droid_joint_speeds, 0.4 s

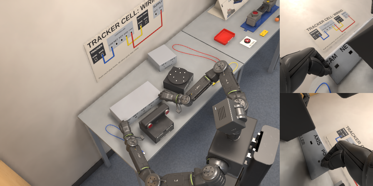R joints 85 62 -118 117 -22 -58 95, 573 -260 61, 67 -21 -71, 73 29 61, 0, tips 11 28 106, 16 34 102, 5 36 59, -8 34 52, -18 34 48. L joints 60 25 -72 66 -44 4 108, 695 11 59, 52 -48 -71, -52 48 -71, 0, tips 11 -27 106, 16 -32 101, 5 -37 59, -8 -34 52, -18 -34 47. Torso joints 700. Base. Camera 12 753 1663, 35 -49 -79, -88 -45 -11

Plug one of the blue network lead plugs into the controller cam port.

[-0.01, -0.03, 0.02, -0.06, 0.01, 0.03, 0.01, 1.00, 0.000, 0.000, 0.000, 0.000, 0.000, 0.000, 0.000, 0.000, 0.000, 0.000, 0.000, 0.000, 0.000, 0.000, 0.000, -0.01, -0.08, 0.09, -0.14, -0.01, 0.08, -0.06, 1.00, 0.000, 0.000, 0.000, 0.000, 0.000, 0.000, 0.000, 0.000, 0.000, 0.000, 0.000, 0.000, 0.000, 0.000, 0.000, 0.000, 0.000, 0.000, 0.000]
